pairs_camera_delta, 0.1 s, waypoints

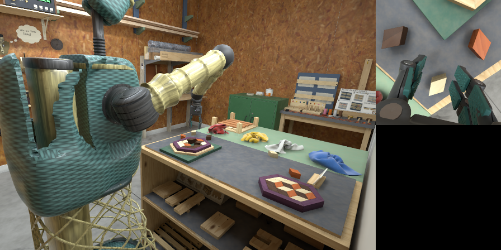R 53 7 1515, -5 97 25, -99 -8 14, 54. Base. Camera 508, 4 -96 -27

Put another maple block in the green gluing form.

position x=-5 y=-5 z=+43 rotation rx=+0.7 ry=-5.3 rz=-1.7 grip=-1 | base forward=+0 left=+0 turn_left=+0.0
